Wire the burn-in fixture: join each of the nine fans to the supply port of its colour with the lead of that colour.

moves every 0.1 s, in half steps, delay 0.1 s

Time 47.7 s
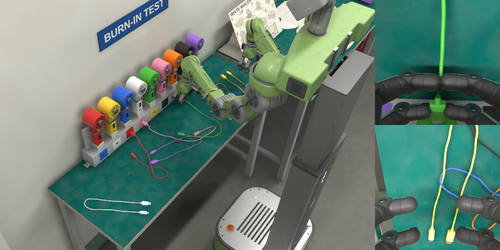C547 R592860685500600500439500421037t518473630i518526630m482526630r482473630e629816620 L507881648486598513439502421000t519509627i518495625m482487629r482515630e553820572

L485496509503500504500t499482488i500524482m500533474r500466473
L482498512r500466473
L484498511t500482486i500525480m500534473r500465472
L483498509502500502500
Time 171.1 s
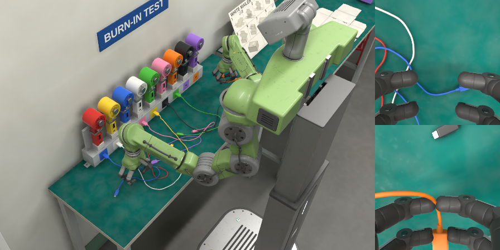C547 R560870670496599512407500464000t518491630i518506630m482516630r482488629e597820595 L461860511500600500439500421038t518527631i518473631m482473630r482527630e532822492

R458544496507424507500
R448552516505450505500
R441550532503478504500
R451532530
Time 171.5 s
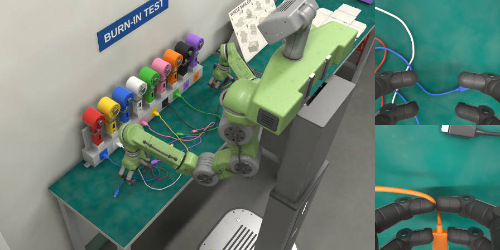C547 R551879669487598512436501423000t518491630i518506630m482516630r482488629e596822594 L461860511500600500439500421038t518527631i518473631m482473630r482527630e532822492

R469512520
R487502509
hold
hold
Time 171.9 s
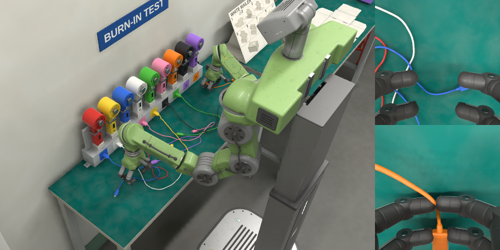C547 R543884674486598512438501422000t518491630i518506630m482516630r482488629e591821600 L461860512500600500439500421038t518527631i518473631m482473630r482527630e532822492

hold
R500498502
R497498505502500498500t500510494i500484490m500485492r500514493
R484498513511502492500t500517488i500475479m500475483r500523484
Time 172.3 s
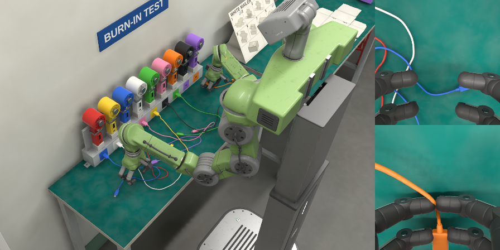C547 R543884674485598513438501422000t518491630i518506630m482516630r482488629e591821600 L461860511500600500439500421038t518527631i518473631m482473630r482527630e532822492

R473498520516504487500t500521483i500469471m500469476r500529476
R468496523512504489500t500520485m500469476r500530476
R472496522
R479496516m500470478
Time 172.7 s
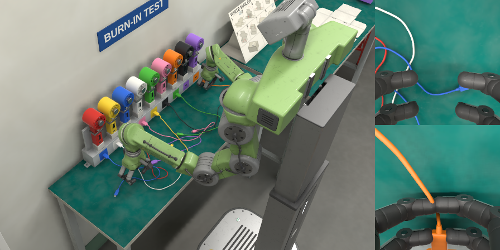C547 R539884678493598520437511423000t518494628i518503629m482514628r482488629e587819602 L461860511500600500439500421038t518527631i518473631m482473630r482527630e532822492

R486498511
R493498505
R496498503
R498492500
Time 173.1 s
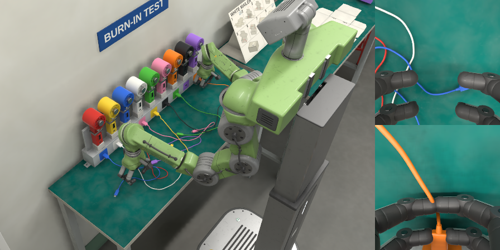C547 R535884681493598520436511424000t518494628i518504629m482514628r482488629e583816605 L461860511500600500439500421038t518527631i518473631m482473630r482527630e532822492

R498488502
R498484502
R496482503500500502500
R495484505
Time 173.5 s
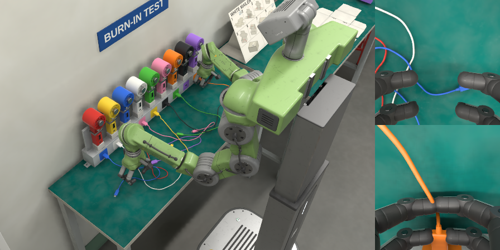C547 R535883681493598520436511424000t518494628i518504629m482514628r482488629e583816605 L462860511500600500439500421038t518527631i518473631m482473630r482527630e532822492

R491488508503500504500
R488490511
R488492511502498502500
R486490511502498502500
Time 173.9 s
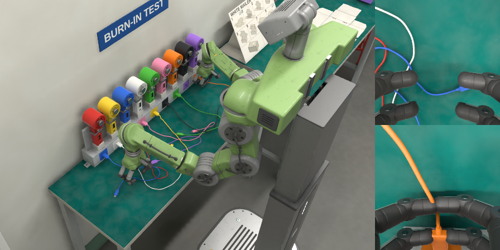C547 R534882682492598520436511424000t518494628i518504629m482514628r482488629e583816606 L462860511500600500439500421038t518527631i518473631m482473630r482527630e532822492

R484490513503500504500
R484492513503500504500
R484490513
R483488516505500503500i500470472
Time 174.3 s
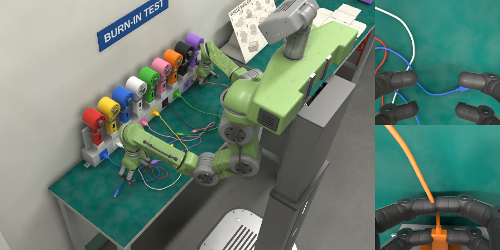C547 R533882683491597521437511423000t518494628i518504629m482514628r482488628e582815607 L462860511500600500439500421038t518527631i518473631m482473630r482527630e532822492

R481488518
R481488518
hold
hold
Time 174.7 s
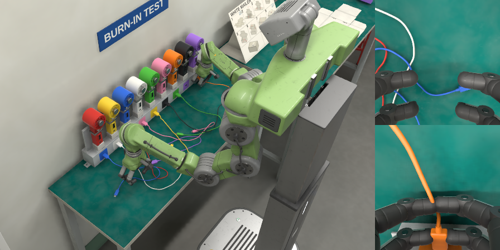C547 R532883683490597522437511423000t518494628i518504629m482514628r482488628e582815607 L462860511500600500439500421038t518527631i518473631m482473630r482527630e532822492

hold
R490488510t501518485i500471473m500471480r500529477
R495488507t501509492i500482484m500480488r500520486
R497488505t500492500i500506497m500499499r500500498
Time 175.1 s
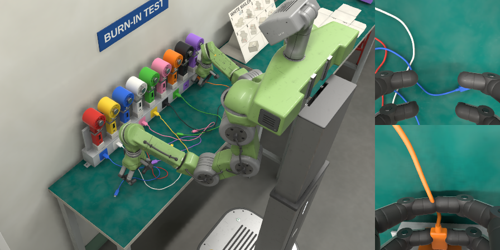C547 R532882683490597522437511423000t519494628i518504629m482514627r482488629e582815607 L462860511500600500439500421038t518527631i518473631m482473630r482527630e532822492

R500486500t500480503i500522502m500512503r500486502
Rt500478504i500526503m500514503r500484502
R500490500t500483503i500525502m500514502r500484501
R504494499t500495501i500510501m500506501r500493501
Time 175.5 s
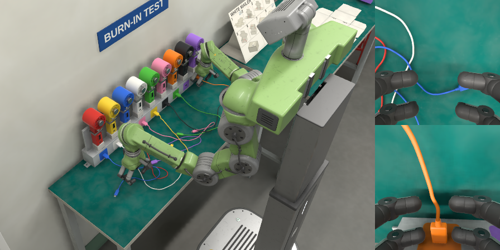C547 R532881683490597523437511423033t519474631i518523631m482525630r482476630e583816606 L461860511500600500439500421038t518527631i518473631m482473630r482527630e532822492

R506492497t500501500i500501500m500501500r500499500
R507488495
R511480492
R527468480m500499500
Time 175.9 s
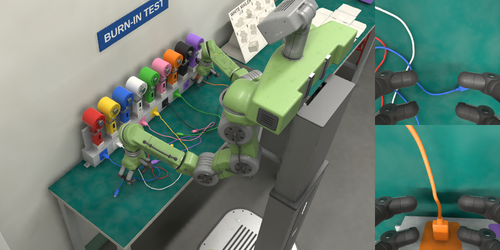C547 R533878683490597523437511423038t519473631i518528631m482528631r482472631e584816605 L461860511500600500439500421038t518527631i518473631m482473630r482527630e532822492

R544456465
R566458442498496498500
R576466420498490498500
R545480395495484497500
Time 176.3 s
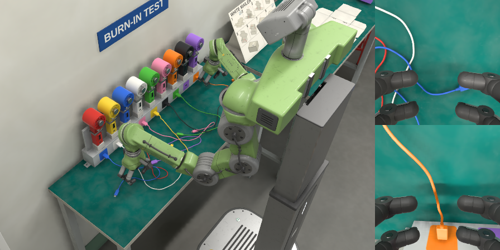C547 R543871674490597522438511422038t519473631i518527631m482527631r482473631e590819598 L461860511500600500439500421038t518527631i518473631m482473630r482527630e532822492

R501490380495478497500
R464498377493474495500
R442504381493470493500
R432506383493468493500
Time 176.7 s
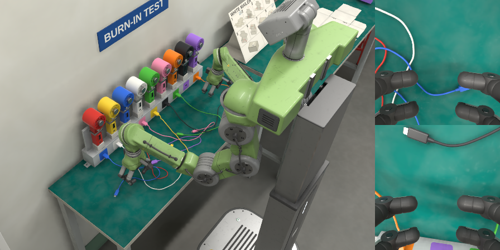C547 R542869649489598518452510413038t519473631i518527631m482527631r482473631e598823582 L462860511500600500439500421038t518527631i518473631m482473630r482527630e532822492

R432506383493468493500
R434504382493466493500
R434504382493464493500
R435504384493464493500
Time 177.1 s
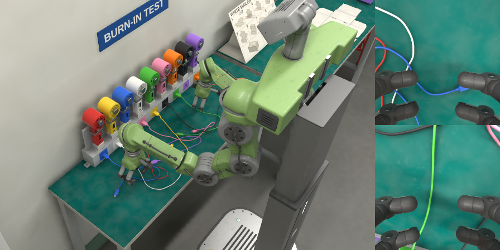C547 R526870622491599510478508403038t519473631i518527631m482527631r482473631e595823575 L461860511500600500439500421038t518527631i518473631m482473630r482527630e532822492

R433504385493464493500
R430504383493464493500
R432504383495466493500
R432504383495466493500
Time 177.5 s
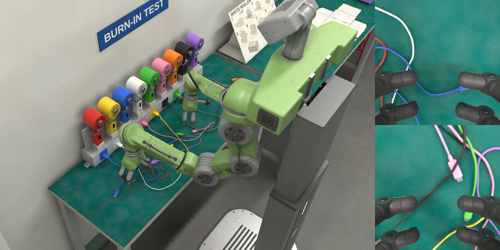C547 R513871601494600505500505400038t519473631i518527631m482527631r482473631e590822573 L461860511500600500439500421038t518527631i518473631m482473630r482527630e532822492

R434504382495466493500
R434504382497468493500
R432504381497470494500
R432502381497472494500
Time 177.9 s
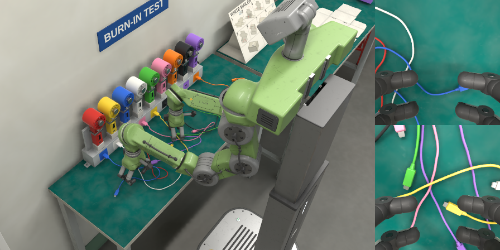C547 R498872577500600503524503403038t519473631i518527631m482527631r482473631e577819569 L461860511500600500439500421038t518527631i518473631m482473630r482527630e532822492

R435502386497476494500
R447502404497482496500
R461502426498488500500
R480500459
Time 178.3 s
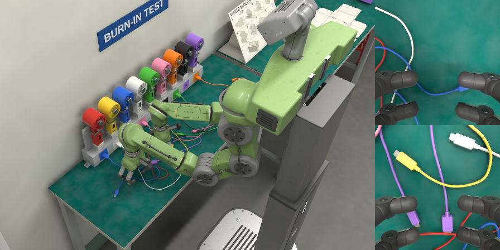C547 R485873554504600502539500408038t519473631i518527631m482527631r482473631e559811560 L461860511500600500439500421038t518527631i518473631m482473630r482527630e532822492

R495498485
hold
hold
R502498502500500500500
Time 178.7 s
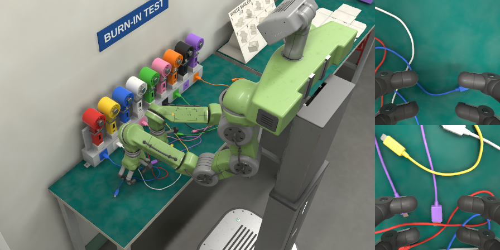C547 R484873552503600502540500408038t519473631i518527631m482527631r482473631e559811559 L461860511500600500439500421038t518527631i518473631m482473630r482527630e532822492

hold
R500510500t500504500i500495500m500495500r500505500
R500532502503498504500
R502548502503498506500i500495500m500495500r500505500
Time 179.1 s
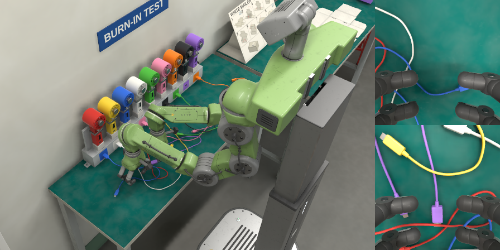C547 R483876552503600502540501408032t519476631i518524631m482524631r482476631e559812559 L461860511500600500439500421038t518527631i518473631m482473630r482527630e532822492

R502554502503500504500t500498500i500499500m500499500r500501500
R502546502503500504500t500501498i500496498m500496498r500504498
R502536502t500500499i500498500m500498500r500502500
R502524502t500505500i500495500m500496500r500505500
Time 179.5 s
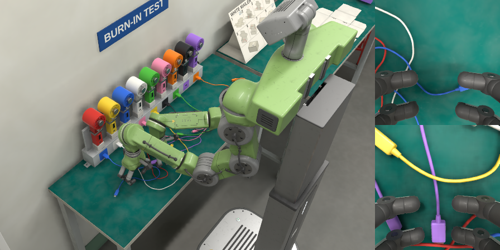C547 R483886552501600504540504409029t519476630i518521630m482521630r482479630e559814559 L461860511500600500439500421038t518527631i518473631m482473630r482527630e532822492

R502512502i500497501m500497501r500503501
R502504500t500505500
R502504502t500500499i500498499m500498500r500502499
Rt500502498i500494497m500494498r500506497
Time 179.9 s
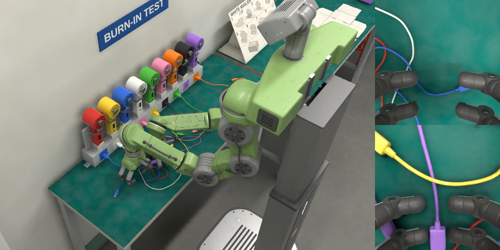C547 R483888552500600504540504409020t519481630i518518630m482518630r482482630e559814559 L462860511500600500439500421038t518527631i518473631m482473630r482527630e532822492

Rt500505497i500490495m500490496r500510495
Rt500505498i500492497m500491497r500508497
Rt500505499i500493498m500490497r500508497
Rt500504500i500495499m500489497r500509497
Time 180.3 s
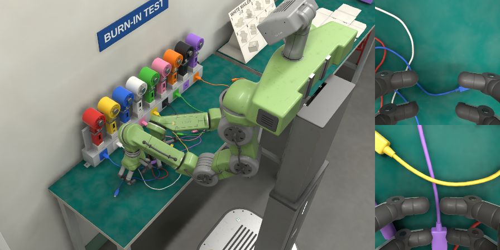C547 R483888552500600504541504409006t519486628i518509626m482516628r482487628e559814559 L461860511500600500439500421038t518527631i518473631m482473630r482527630e532822492

Rt500504499i500495499r500509496
Rt500504499i500496499m500487496r500511496
Ri500496499r500512495
Rt500503500i500497500m500486495
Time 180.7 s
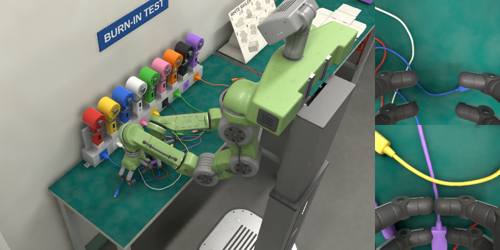C547 R483888552500600504541504409000t519490627i518504625m482515629r482487630e559814559 L461860511500600500439500421038t518527631i518473631m482473630r482527630e532822492

Rr500513495
Rt500503499i500497499m500485494r500513494
Ri500496498m500484494
Rt499503499r500514494
hold
Rr500514493
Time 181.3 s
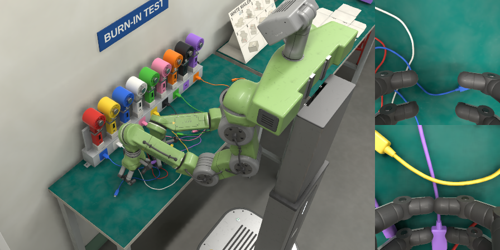C547 R483888552500600504541504409000t518491628i518504626m482515630r482487631e559814559 L461860511500600500439500421038t518527631i518473631m482473630r482527630e532822492

Rt500503499i500495498
hold
hold
Rt500504498m500483493r500515493
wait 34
R505506503
R505508503
hold
Rm500483493
hold
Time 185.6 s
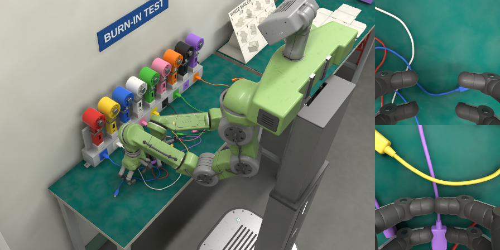C547 R483888552499600504541504409000t518492628i518504627m482515630r482487631e559815559 L461860511500600500439500421038t518527631i518473631m482473630r482527630e532822492

hold
R505500503
R505488503
R502466502i500494497r500515492
R503440504500504500500
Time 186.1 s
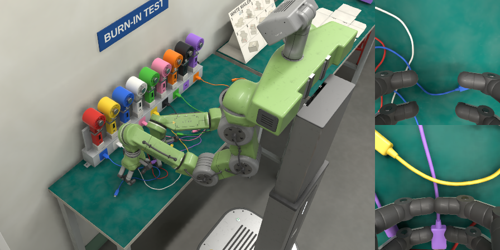C547 R483885552500600504540504409000t518492628i518504627m482514632r482487632e559814559 L461860511500600500439500421038t518527631i518473631m482473630r482527630e532822492

R509414515496520503500
R516396529495538505500
R521382543494548509500t500501500i500499500m500489495r500510495
R524376548493552516500t500499501i500502502m500492497r500507497
